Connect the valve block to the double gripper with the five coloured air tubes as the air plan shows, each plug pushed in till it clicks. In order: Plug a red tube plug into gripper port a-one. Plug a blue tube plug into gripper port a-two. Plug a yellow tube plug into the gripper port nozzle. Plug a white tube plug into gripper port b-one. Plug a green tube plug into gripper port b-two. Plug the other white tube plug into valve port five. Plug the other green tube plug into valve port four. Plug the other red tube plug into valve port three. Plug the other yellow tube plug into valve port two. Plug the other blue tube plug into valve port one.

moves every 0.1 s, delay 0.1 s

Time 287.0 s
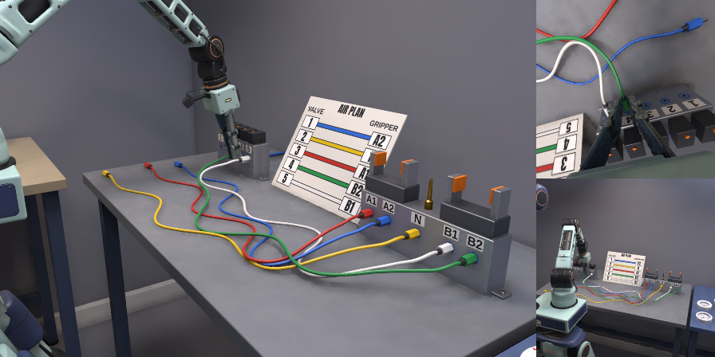C518 R476587582521597513448500585016e413472518

R511500507
R511501507
hold
R508500505
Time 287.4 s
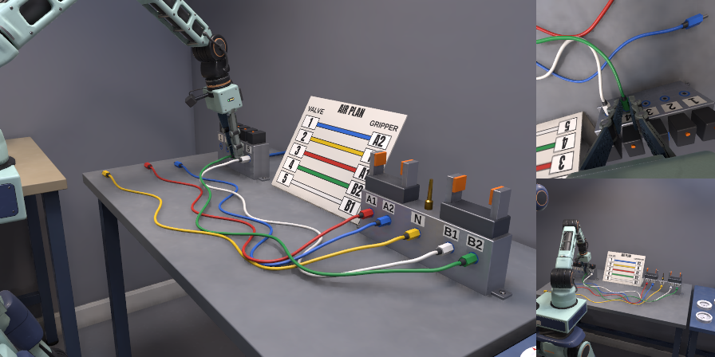C518 R477587582521597512448500585016e414473519

R503500501
R498500498
R497500497
hold
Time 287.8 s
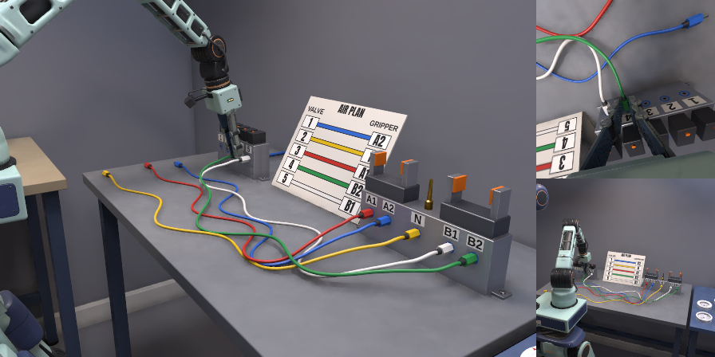C518 R477587582522596514448500585016e413471518

hold
R500499500500500500500
hold
hold
hold
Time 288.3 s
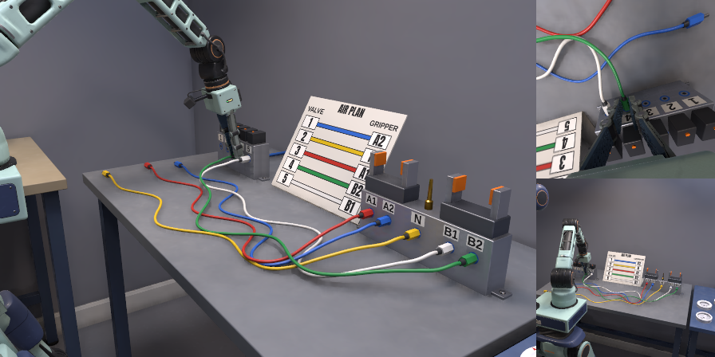C518 R477587582522596514447500585016e413471518

R500500500
hold
hold
hold
R500500500500500500514
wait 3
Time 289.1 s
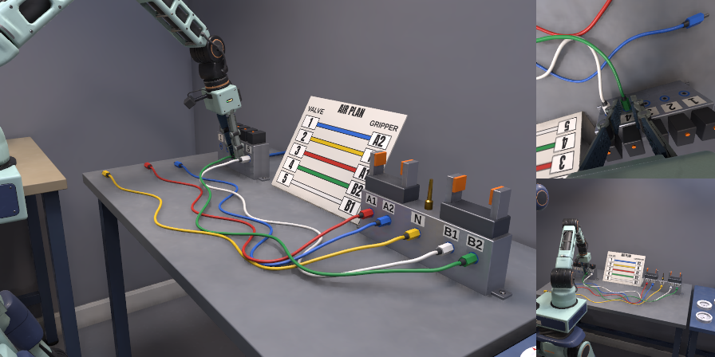C518 R477587582522596514447500585030e413471518

hold
hold
R498494498
R495488497
R490481499499496501500
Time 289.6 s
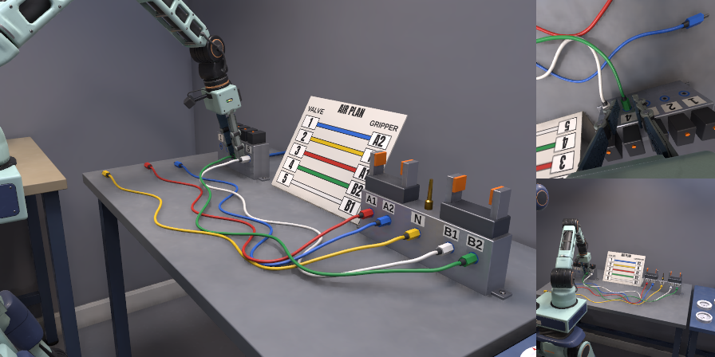C518 R477585582522596514447500585030e412469517

R485480502499490501500
R480483505500485500500
R476487506500483500500
R474490507500481500500
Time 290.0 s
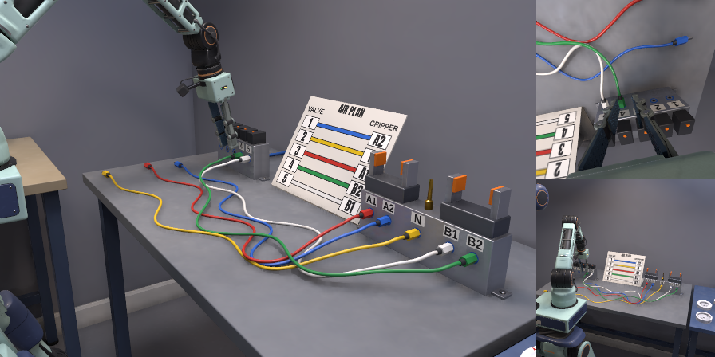C518 R469577583520597517434500575030e409463512

R474493508500480500500
R474495507500481501500
R473497507500481501500
R472499507500481501500
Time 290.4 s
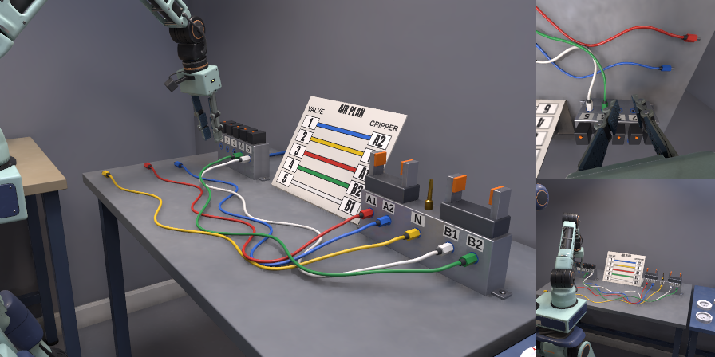C518 R458575586514597522416500554030e408460508

R472500507500481500500
R472500508500481500500
R472501508500481500500
R472501507500481501500
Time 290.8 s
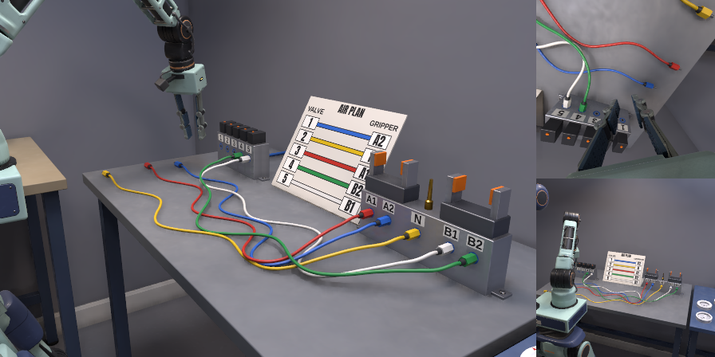C518 R446574590508597525404501527030e408459507

R471501507500480501500
R472501507500481501500
R472501507500481500500
R472501507500481500500
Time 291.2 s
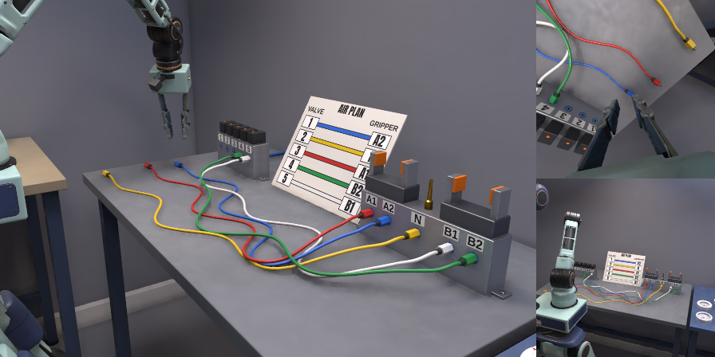C518 R434575593500597526400500498030e409459507

R471500507501480501500
R473501507500481501500
R475504506500482500500
R476509506500483500500
